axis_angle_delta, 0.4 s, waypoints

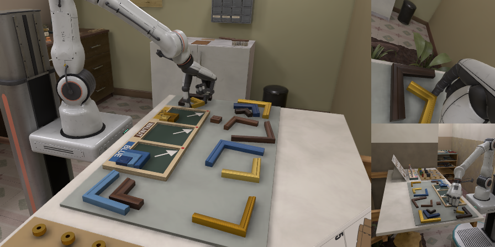R 455 248 31, 0 0 -100, 55 83 0, 45, tips 21 21 177, 21 112 178, 9 61 98, -14 57 88, -30 57 79. Base. Camera 767 -878 472, -28 86 -42, 95 31 0

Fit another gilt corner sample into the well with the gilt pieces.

position: -0.2 -0.2 0.0; gripper: 3.0; thumb: 0.1 1.7 -0.2; index: 0.1 -1.6 -0.2; middle: 0.0 0.0 -0.7; ring: 0.0 0.1 -0.6; little: 0.0 0.2 -0.5
base: 0.0 0.0 0.0
